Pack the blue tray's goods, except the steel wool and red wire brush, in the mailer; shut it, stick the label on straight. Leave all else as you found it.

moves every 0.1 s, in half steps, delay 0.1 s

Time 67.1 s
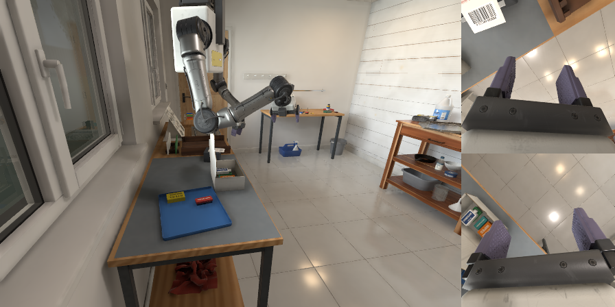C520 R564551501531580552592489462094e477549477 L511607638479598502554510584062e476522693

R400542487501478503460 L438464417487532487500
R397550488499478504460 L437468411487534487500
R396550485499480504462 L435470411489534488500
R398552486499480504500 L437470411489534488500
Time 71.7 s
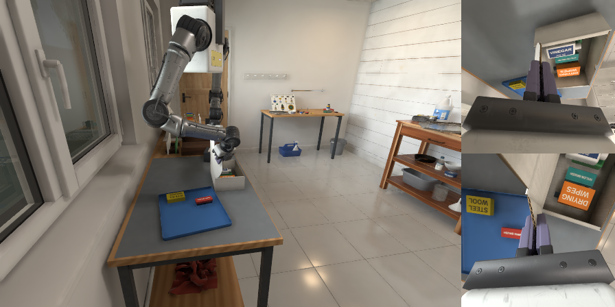C520 R488604502464582545578500563002e428540465 L476605576494598480595500470002e473544666

R507500507501464498500 L515500493501536498500
R506500509501464498500 L513500492501536498500
R506500509500464500500 L514500490500536500500
R508500510500464500500 L514500490500536500500
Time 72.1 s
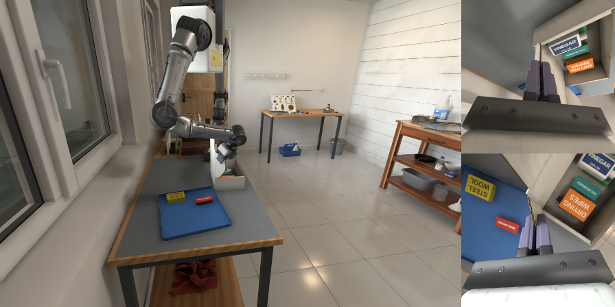C520 R489604504453582534559500581002e436542464 L479605575489598482584500446002e482546664

R506500509500464500500 L515500489501536498500
R505500511500464500500 L513500487501536498500
R505500511500464500500 L512500486500536500500
R504500512500464500500 L511500488500536500500
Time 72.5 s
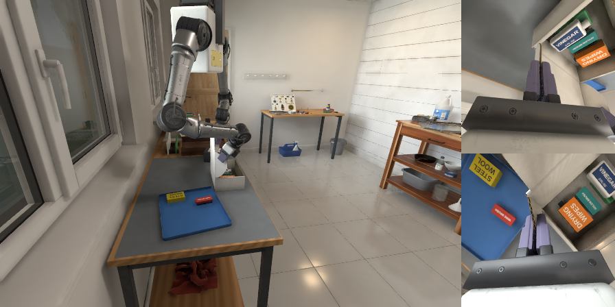C520 R491604506445582518532500595002e445544463 L482605572484598486564500424002e493547659

R502500511501464498500e538500487 L509500487501534498500
R502500511501464498500e546494478 L507500486501534498500
R502500511500466500500e549492478 L509500484500536500500
R502500511500466500500e545496487 L509500484500536500500
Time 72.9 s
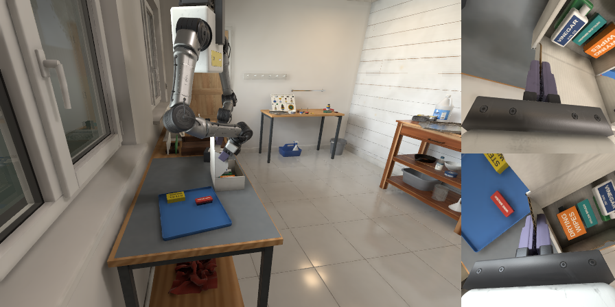C520 R491604508443582505509500600002e452544461 L484605570481598490546500411002e498548655

R502500511500466500500e541500494 L509500484500534500500
R502500511501468503500e544500496 L507502486499530502500
R508502510499474509500e553498500 L512504489497526508500
R515504510499480516500e562500509 L517508492494520515500
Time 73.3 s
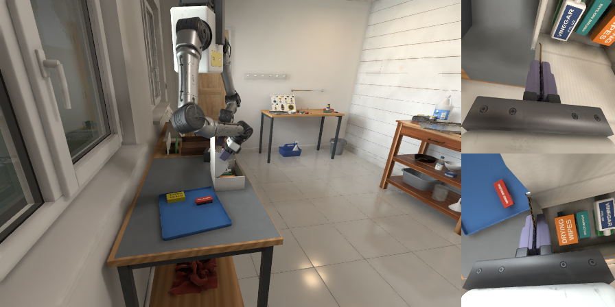C520 R491604510442581491485500599002e461543459 L485605567478597495523500403002e505549650

R522508508497488522500e568502518 L521514498494512523500
R526514508497494529500e574504527 L525518503494504530500
R529516508495500533500e576504535 L528522505495500533500
R530520506493500534500e575502542 L528524505493500534500
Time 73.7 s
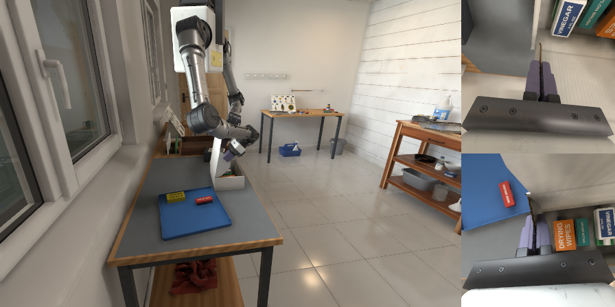C520 R496607511429568484478499597002e475544463 L490608567460591493515499401002e511547649

R530522506493500534500e574500548 L527526504495500533500
R527522506493500534500e572500554 L525526503495500533500
R525524505493500534500e569500562 L522528503495500533500
R523526506493500534500e567498575 L520530502495500533500
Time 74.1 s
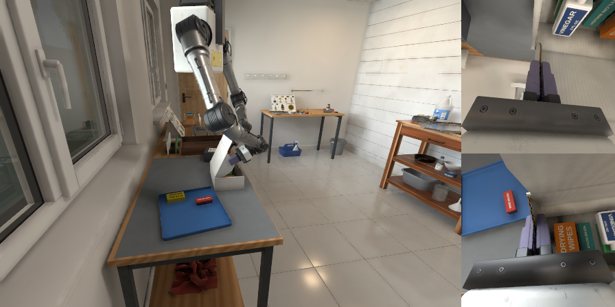C520 R502611513414547481478499598002e491544473 L495614568438577489515498401002e515546648

R518522505496500527500e553498568 L515524503496500527500
R511510502498500513500 L507510500
hold
hold
